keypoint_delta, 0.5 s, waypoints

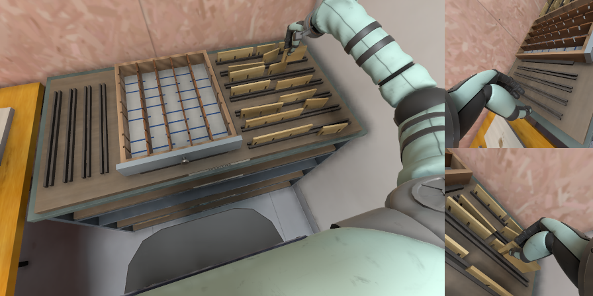R 232 424 574, 0 100 2, -26 -2 97, 1, tips 13 32 104, 18 45 106, 3 46 104. L -470 360 158, 0 100 0, -16 0 -99, 25, tips 13 -20 104, 18 -58 105, 3 -58 105. Base. Camera 587, 3 89 45, 100 -3 0

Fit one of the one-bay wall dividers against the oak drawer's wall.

R341505400496499509499499500t503518493i500488496m501495498 L499500500500501496502501505t500500500i500500500m500500500 B500500500
